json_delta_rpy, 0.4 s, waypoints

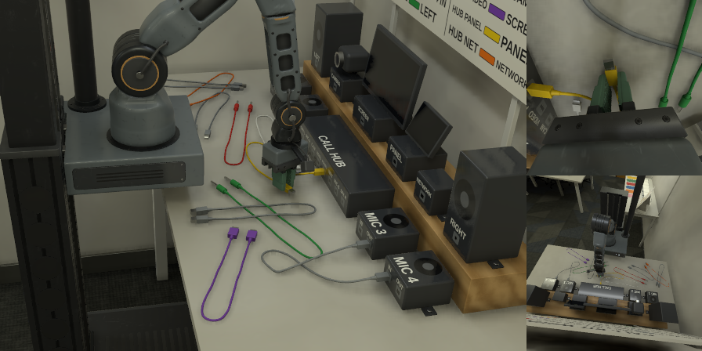R 378 -20 22, -1 -1 -100, -90 -44 1, 14. Base. Camera 4 -1391 889, 20 83 -51, 98 -21 4

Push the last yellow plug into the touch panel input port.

{"arm": {"position": {"x": 18.0, "y": -10.1, "z": 70.8}, "rotation": {"roll": 0.0, "pitch": -0.2, "yaw": 7.3}, "grip": 0.00}}
